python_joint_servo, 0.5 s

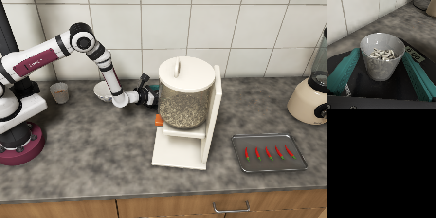R joints -61 65 101 5 -70 -158, 246 558 56, 26 92 -29, 96 -27 0, 80. Camera 799 -169 808, -46 57 -68, 76 65 3
arm.servo_j([-1.073, 1.127, 1.769, 0.091, -1.217, -2.749])
arm.gripper.move(0.080)

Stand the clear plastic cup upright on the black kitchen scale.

arm.servo_j([-1.061, 1.092, 1.856, 0.106, -1.278, -2.740])
